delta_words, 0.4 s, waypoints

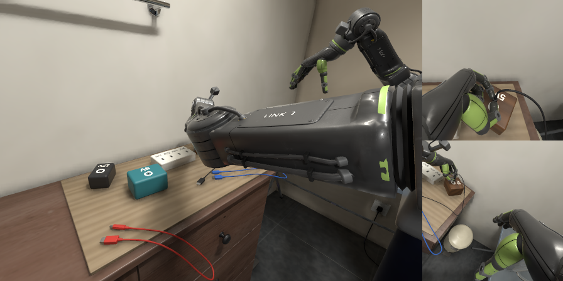R 352 65 707, 0 100 0, -67 0 74, 96, tips 15 -12 123, 21 106 124, 4 106 125, -13 107 122, -28 104 102. L -18 277 773, 41 76 51, 81 -4 -58, 0, tips 18 -34 107, 21 -54 108, 6 -45 62, -10 -43 55, -22 -42 51. Base. Camera 378, 2 38 93, 100 -5 0

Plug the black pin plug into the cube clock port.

R left 1 near 1 tipaway 0 L right 1 down 4t502488494i501512491m500500500r500500500l501500500 B500500500
